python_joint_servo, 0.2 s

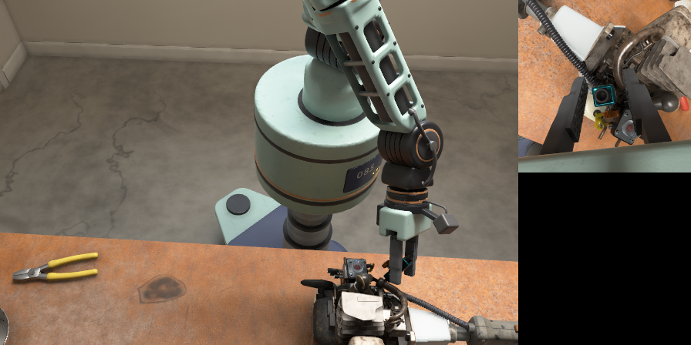R joints 82 32 59 138 -121 34 -107, 439 -276 188, 47 -40 -79, -4 -90 43, 36. Torso joints 262. Camera 575 -708 911, -49 43 -76, 66 75 0
arm.servo_j([1.436, 0.563, 1.024, 2.409, -2.118, 0.594, -1.863])
arm.gripper.move(0.036)
torso.move(0.262)

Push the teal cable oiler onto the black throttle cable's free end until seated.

arm.servo_j([1.439, 0.562, 1.026, 2.410, -2.122, 0.595, -1.860])
